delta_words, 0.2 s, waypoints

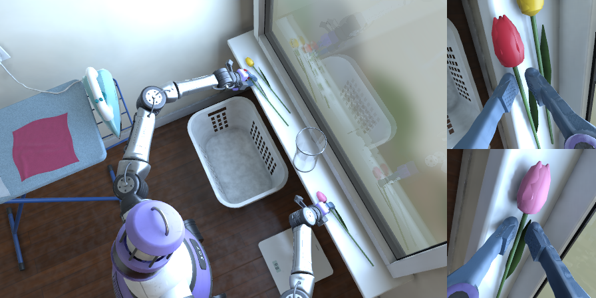R 289 1555 365, 58 73 36, 62 -68 39, 12. L 10 1555 943, 57 73 38, 61 -68 40, 12. Camera 1578, -7 93 37, 100 7 0

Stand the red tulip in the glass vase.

R right 3 down 3 away 1 tipaway 0 L right 2 down 4 away 2 open 1
